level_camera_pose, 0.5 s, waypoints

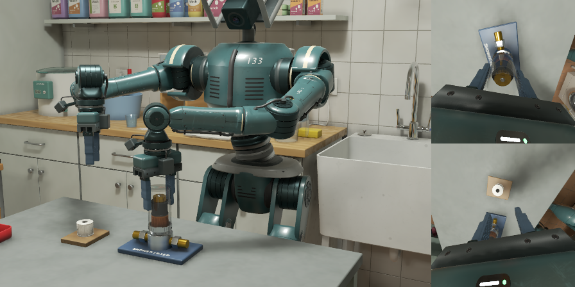R -317 320 1387, 0 100 -7, 1 7 100, 50. L -138 403 1277, 0 100 0, 75 0 66, 55. Base. Camera 528, 0 20 98, 100 0 0
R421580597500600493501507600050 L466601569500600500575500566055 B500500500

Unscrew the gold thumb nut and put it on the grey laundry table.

L466600569500600500546500589046
